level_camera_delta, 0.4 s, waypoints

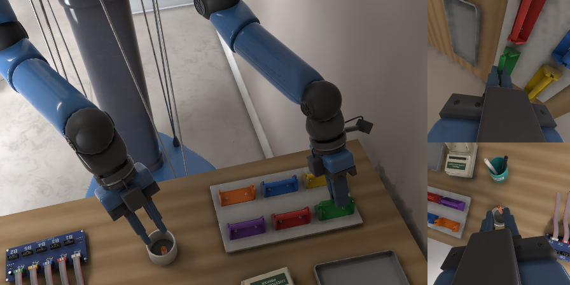R -122 719 322, 38 84 -40, -79 6 -61, 24. L 252 773 417, 27 85 -45, -22 52 83, 9. Camera 833, -1 81 59, 100 1 0

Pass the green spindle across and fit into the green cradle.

R500500500 L503505500500500500491
